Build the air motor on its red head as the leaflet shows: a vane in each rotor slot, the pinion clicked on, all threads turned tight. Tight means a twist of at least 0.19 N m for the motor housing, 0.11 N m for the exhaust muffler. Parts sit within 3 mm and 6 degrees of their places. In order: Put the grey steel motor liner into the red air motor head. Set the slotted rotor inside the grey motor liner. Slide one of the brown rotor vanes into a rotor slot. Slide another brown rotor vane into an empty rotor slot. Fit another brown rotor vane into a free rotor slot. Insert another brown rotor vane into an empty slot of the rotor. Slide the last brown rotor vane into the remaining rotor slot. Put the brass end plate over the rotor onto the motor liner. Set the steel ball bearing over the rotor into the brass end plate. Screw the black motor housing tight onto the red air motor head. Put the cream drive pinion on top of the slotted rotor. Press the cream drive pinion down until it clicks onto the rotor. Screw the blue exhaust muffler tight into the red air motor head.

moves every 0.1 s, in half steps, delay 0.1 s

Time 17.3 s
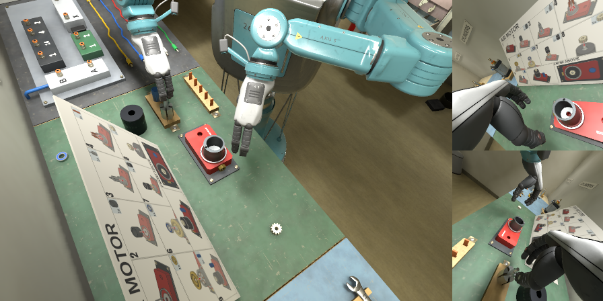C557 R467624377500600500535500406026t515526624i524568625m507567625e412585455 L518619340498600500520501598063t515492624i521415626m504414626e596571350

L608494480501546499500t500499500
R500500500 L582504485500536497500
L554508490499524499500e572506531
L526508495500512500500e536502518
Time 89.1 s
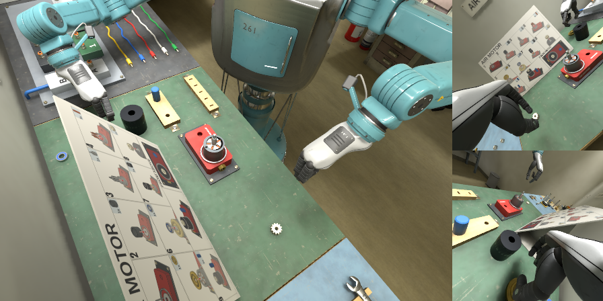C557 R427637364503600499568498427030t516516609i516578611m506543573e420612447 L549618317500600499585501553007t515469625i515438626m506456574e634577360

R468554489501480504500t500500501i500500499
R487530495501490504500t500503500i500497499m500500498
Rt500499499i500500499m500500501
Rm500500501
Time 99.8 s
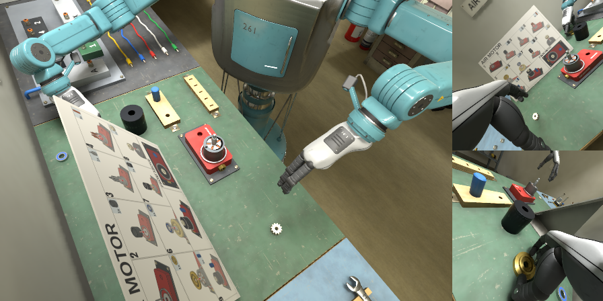C557 R420653362500600500577500436028t517517608i516577608m506543570e424613439 L549618317500600499585501553096t515512623i524394624m506393625e634577360

Rm500500497
hold
R500494500t500516495m500500497
R501474501500504500500
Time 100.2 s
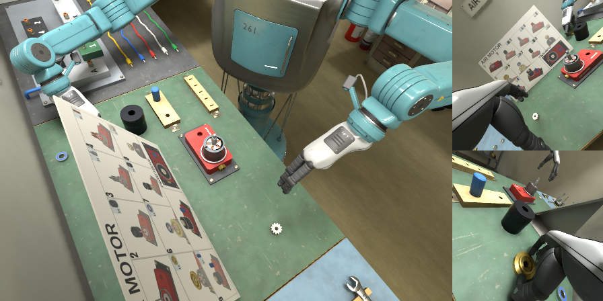C557 R420653362500600500577500436028t517517608i517577608m506544567e424613439 L549618317500600499585501553096t515512623i524394624m506393625e634577360

R508446503499510499500
R524414508499516499500t500517494m500501498
R545400512500522500500e477480531
R572402517500528500500
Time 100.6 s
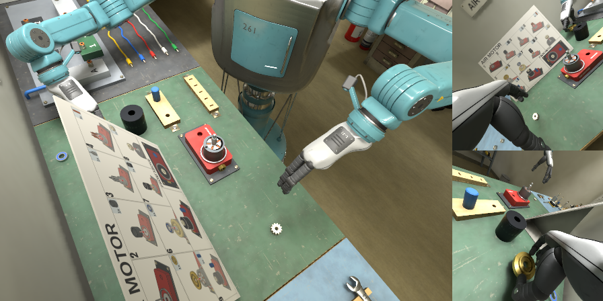C557 R422642363500600500572500431028t517517608i517577608m506544564e422611442 L549618317500600499585501553096t515512623i524394624m506393625e634577360

R593414519501528499500
R609430515500528497500
R617444507499528499500
R623458495501528499500
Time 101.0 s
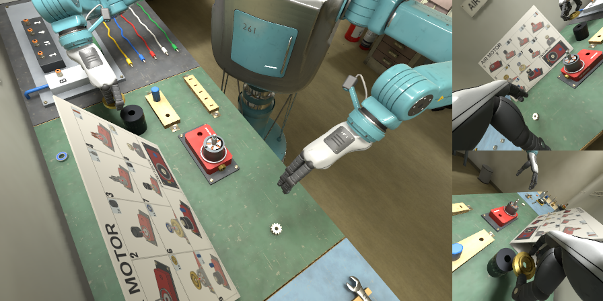C557 R444622366499600500555500416028t517517608i517577608m506545563e419609445 L549618317500600499585501553096t515512623i524394624m506393625e634577360

R626470484501528499500
R628480471500528497500
R625488460499528499500
R618496447499528499500
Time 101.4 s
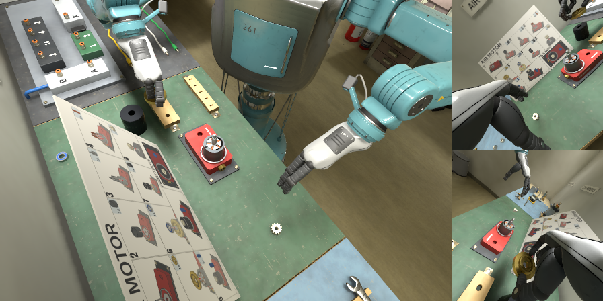C557 R467617363500600500539501408028t517517608i517577608m506545563e425608435 L549618317500600499585500553096t515512623i524394624m506393625e634577360

R612506437499528499500
R603518431500528500500
R586526437500526500500
R558532453499518499500
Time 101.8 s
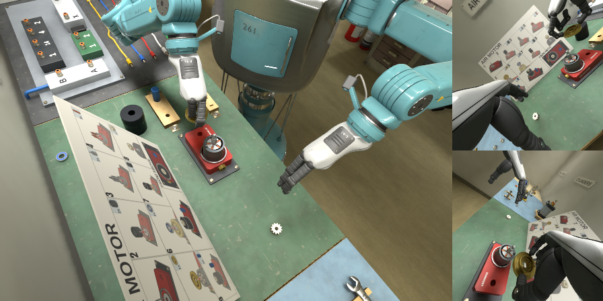C557 R494619349499600500516501401028t517517608i517577608m506545563e445606413 L549618317500600499585500553096t515512623i524394624m506393625e634577360

R530530471499512499500
R510518487
hold
hold
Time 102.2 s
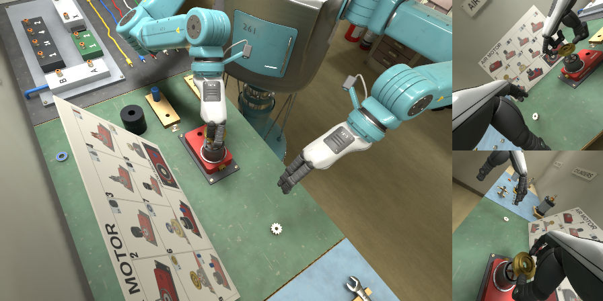C557 R500623343500600500509500400028t517517608i517577608m506545563e449608411 L548618317500600499585500553096t515512623i524394624m506393625e634577360

hold
R500500500
hold
R500500500
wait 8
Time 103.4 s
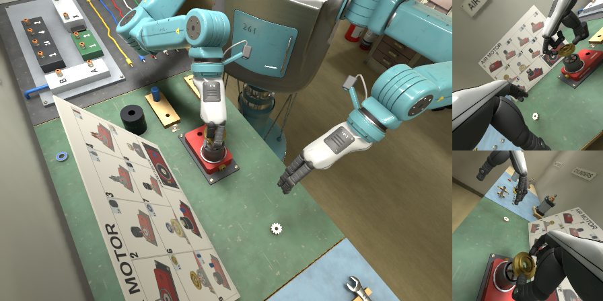C557 R500624343500600500509500400028t517517608i517577608m506545563e449608411 L549618317500600499585501553096t515512623i524394624m506393625e634577360

Lt500492502i500506501m500503500
R499498501501500499500 Lt500486502i500512501m500508500
R497500500504498499500 Lt500483501i500515501m500512500
R497504500 Lt500488500i500513500m500512500
R500508500501500499500 Lt500489500i500513500m500512500
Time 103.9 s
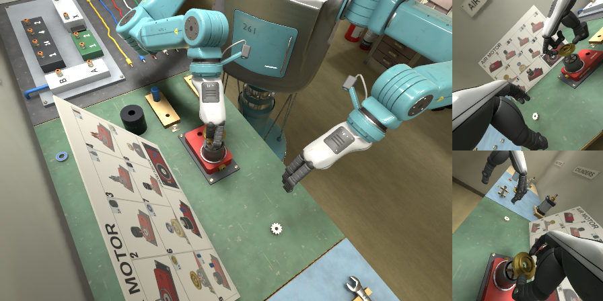C557 R500624344501600502510502400028t517517608i517577608m506545563e449608411 L549618317500600499585501553072t515495624i524411625m506405625e634577360

R500510500 Lt500488500i500513500m500512500
R500510500 Lt500486500i500513500m500512500
R500512500 Li500505500m500512500
R500512500 Lt500498500i500505500m500511500
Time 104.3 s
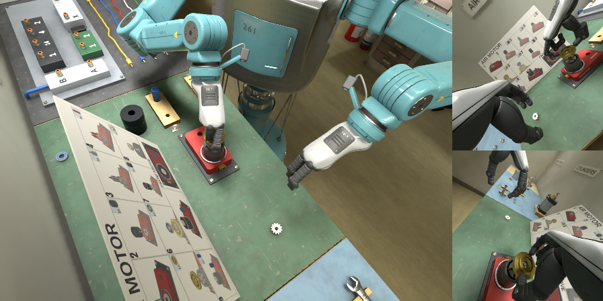C557 R500627344501600502509502400028t517517608i517577608m506545563e449610412 L549618317500600499585501553043t515481624i524425625m506420625e634577360

R500510500 Lt500498500m500505500
R501510501 Lt500501500i500501500m501500500
R501510501 Lt500496500i500502500m500501500
R500510500 Lt500499500i500501500m500502500
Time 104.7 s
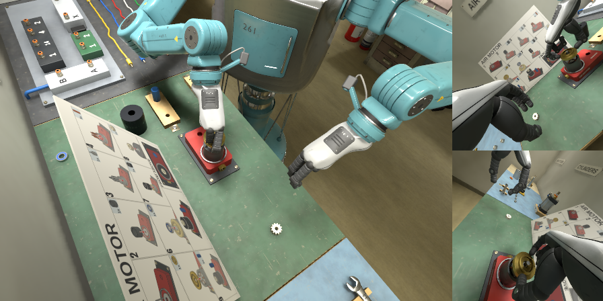C557 R500629344501600502509502400028t517517608i517577608m506545563e449611412 L549618317500600499585501553039t515480624i524427625m506425625e634577360

R500512500 Lt500497500i500502500
R500512500 Lt500499500i500500501m500502500
R500510500 Li500499500
R500510500 Li500499500
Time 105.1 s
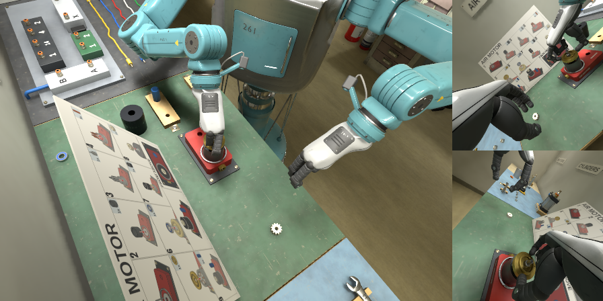C557 R500632344501600502509502400028t517517608i517577608m506545563e449612413 L549618317500600499585501553035t515478625i524428626m506428625e634577360

R500510500
R500510500
R500508500
hold
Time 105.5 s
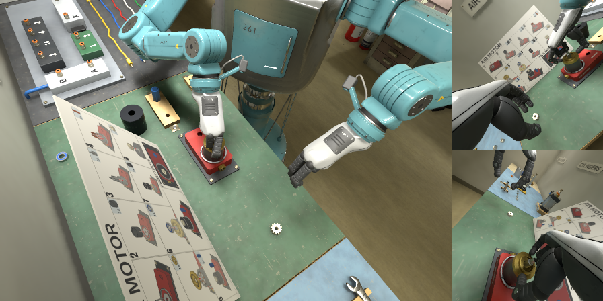C557 R500633344501600502509502400028t516517608i517577608m506545563e449613414 L549618317500600499585501553035t515478625i524428626m506428625e634577360

Li500501500
R500500500
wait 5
Rt500509497i501490497
R500500500500498500500t500499500i500499500
R500498500500496500500i500501500
R499494501t500498501i500502501
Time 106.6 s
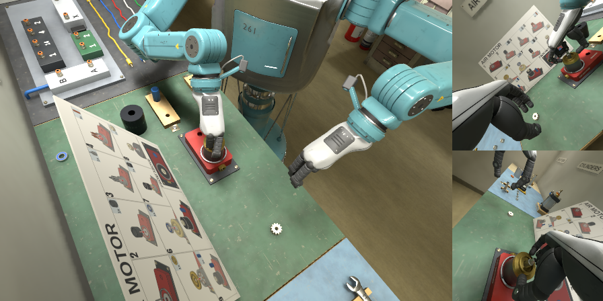C557 R500633344501600502510502401029t516517608i517577608m506545563e449613414 L549618317500600499585501553034t515478625i524429626m506428625e634577360

R496478504500500500500t500497501i500503502
R488464511500502500500t499496504i499504504m500499505
R460466539t499497503m500500506
R428478566t499498501m500500506
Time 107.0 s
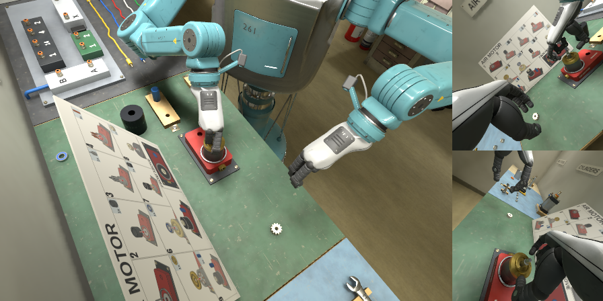C557 R498628346501600502510502401034t516513611i516581611m506544566e445611415 L549618317500600499585501553034t515478625i524429626m506428625e634577360

R404492579500498500500i499500500m500500506
R394500577m500499505
R388508568501496501500
R383512557
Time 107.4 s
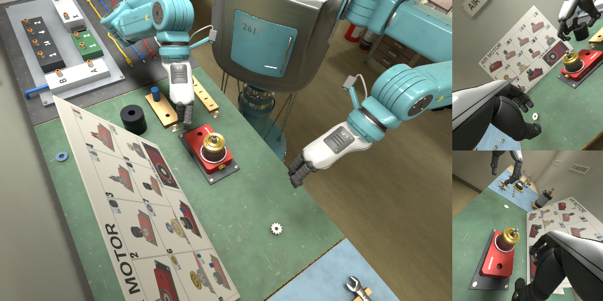C557 R477626362501600501511501401036t515512611i515582612m506543573e428614434 L549618317500600499585501553034t515478625i524429626m506428625e634577360

R376514539500498500500
R374518521500498500500
R373522500501498501500
R374524482500496503500
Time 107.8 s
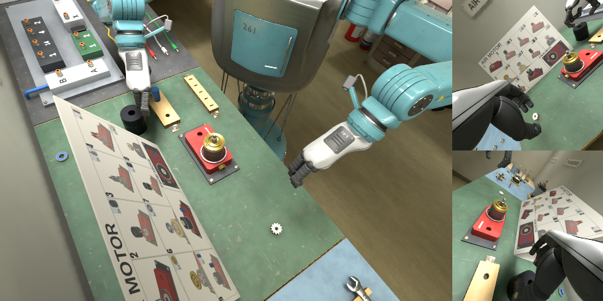C557 R451630369501600501513501401035t515512611i515582612m506543574e419613452 L549618317500600499585501553034t515478625i524429626m506428625e634577360

R379526464
R385528450499498501500
R392530434
R401534426499498501500
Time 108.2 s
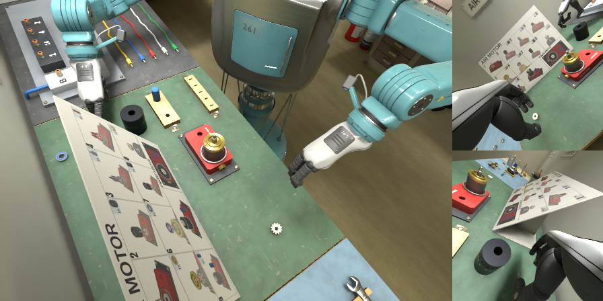C557 R428635362501600501515501401035t515512611i515582612m506543574e418612451 L549618317500600499585501553034t515478625i524429626m506428625e634577360

R418536426
R431534428499498501500
R446534438
R464538454498498504500
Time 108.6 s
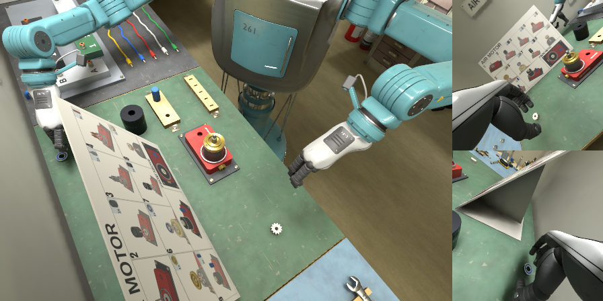C557 R409642346501600500517500401035t515512611i515582612m506543574e424608435 L549618317500600499585501553034t515478625i524429626m506428625e634577360

R482530473
R493514487
hold
hold
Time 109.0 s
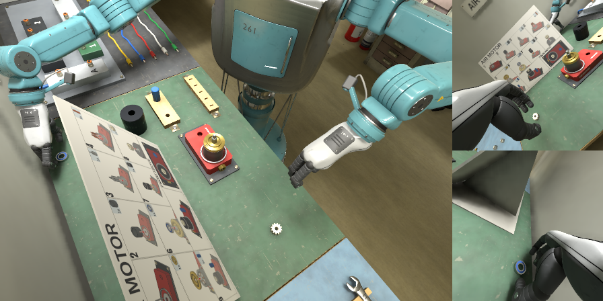C557 R403648340500600500518500402035t515512611i515582612m506543574e430604426 L549618317500600499585501553034t515478625i524429626m506428625e634577360

hold
hold
R501502499t501505496i501495496
R501506499
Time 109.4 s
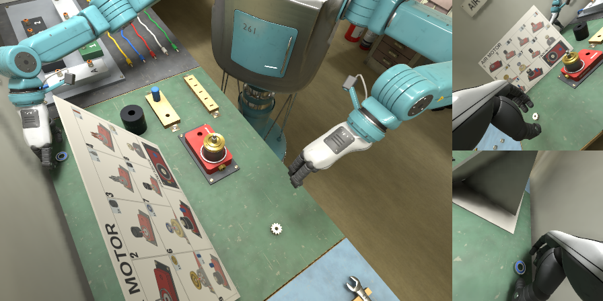C557 R403648340500600500517500402035t515512611i515581612m506543574e430604426 L549618317500600499585501553034t515478625i524429626m506428625e634577360

R501510499t501504497i501496497
R501512499501498499500t501504499i501497499
R501516499t501505499i501495499
R501516499t500504499
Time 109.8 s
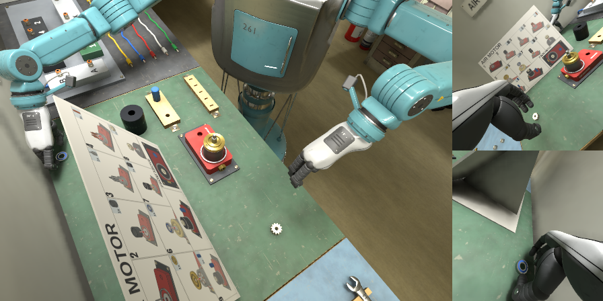C557 R404651340500600500518500402025t517519607i517574608m506543574e431604424 L549618317500600499585501553034t515478625i524429626m506428625e634577360

R500516500t500501500i500498500
R499514501t500501500i500498500
R499512501t500506499i501492498m500500498
R500508500t500499500i500499500m500500501
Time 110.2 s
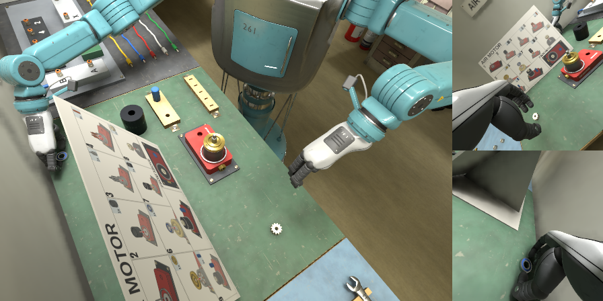C557 R404653340500600500518500402021t517521607i517571607m506543574e432605424 L549618317500600499585501553034t515478625i524429626m506428625e634577360

Rt500499500i499502501
Ri499504501
hold
Ri500501500
hold
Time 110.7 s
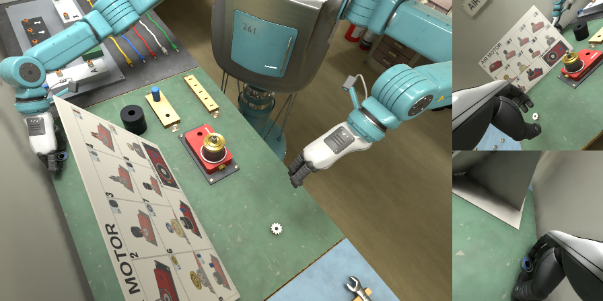C557 R404654340500600500518500402021t516522606i517572608m506543575e432605424 L549618317500600499585501553034t515478625i524429626m506428625e634577360

hold
Rt501505500i501495500
hold
Ri501495500
Rt500502500i500495500
Rt500499500i499500500
Rt500501499i500497499m500500499
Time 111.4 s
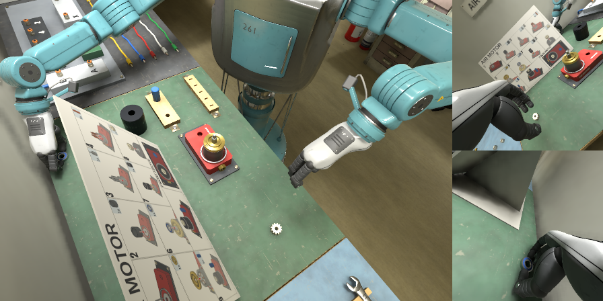C557 R404654340500600500518500402014t517526607i517566608m506543575e432605424 L549618317500600499585501553034t515478625i524429626m506428625e634577360

Rt500506498i501493497m500500497
Rt501509497i502490496
R501490501m500500497
R501470501t501511496i502489495m500500497
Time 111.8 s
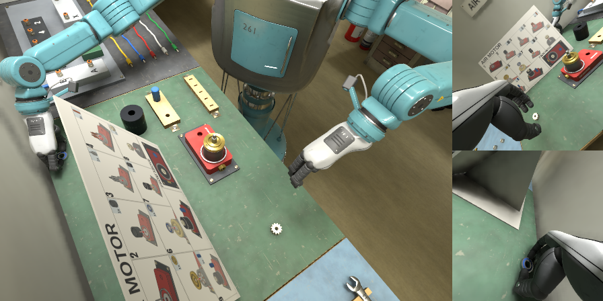C557 R404654340500600500518500402013t517526606i518565607m506543572e432605424 L549618317500600499585501553034t515478625i524429626m506428625e634577360

R510446513i502489496m500500497
R525424529t500507497i501492497m500500497e459506556
R543422548t500506497i501493497m500500497e453510573
R561430563500500500500t500507497i501492496m500500497
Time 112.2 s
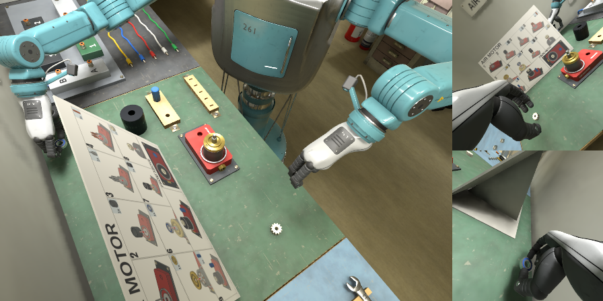C557 R407641344500600500518500402012t518527607i518565608m506543568e427605430 L549618317500600500585501553034t515478625i524429626m506428625e634577360

R574442571t500509496i502490495m500500497
R585452571t500510496i502489495m500500497
R595458567i502488495m500501498
R602464560
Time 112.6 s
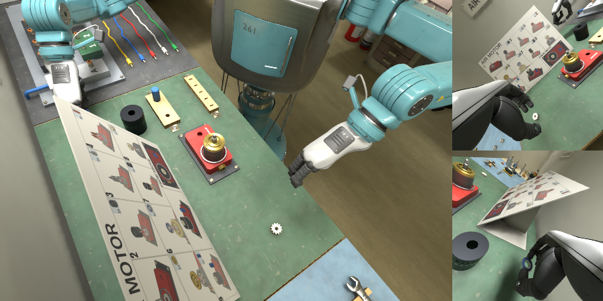C557 R426628360499600500518500402012t518527607i518565608m506544564e418608449 L549618317500600500585501553034t515478625i524429626m506428625e634577360

R609470550m500501499
R615478536m500501499
R621482519
R623486501
